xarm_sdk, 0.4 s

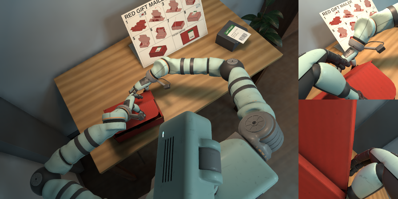R 554 -37 836, 6 31 -95, 18 93 31, 35, tips 13 16 104, 17 63 105, 4 63 105. L 429 -3 976, -13 -44 -89, -94 35 -3, 70, tips 13 1 106, 18 -80 107, 3 -84 106. Base. Camera 53 77 1811, 41 -13 -90, -53 -84 -12
right.set_servo_cartesian([553.7, -37.0, 836.4, 161.8, -0.2, 169.0])
right.set_gripper_position(368)
right.move_thumb(12.8, 15.6, 104.3)
right.move_index(17.3, 63.1, 105.4)
right.move_middle(3.7, 63.1, 105.0)
left.set_servo_cartesian([429.2, -3.3, 976.5, -178.2, -27.0, -111.1])
left.set_gripper_position(738)
left.move_thumb(12.7, 0.6, 105.9)
left.move_index(17.7, -79.8, 106.8)
left.move_middle(3.3, -84.3, 105.5)
base.move(0.0, 0.0, 0.0)

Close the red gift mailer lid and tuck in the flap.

right.set_servo_cartesian([553.5, -36.8, 836.6, 161.8, -0.2, 169.1])
right.set_gripper_position(366)
right.move_thumb(13.0, 15.5, 104.3)
right.move_index(17.4, 62.4, 105.4)
right.move_middle(3.7, 63.2, 105.0)
left.set_servo_cartesian([432.0, -9.9, 948.4, -161.1, -21.8, -120.1])
left.set_gripper_position(685)
left.move_thumb(12.8, -0.9, 104.4)
left.move_index(17.7, -77.1, 105.4)
left.move_middle(3.3, -77.8, 105.5)
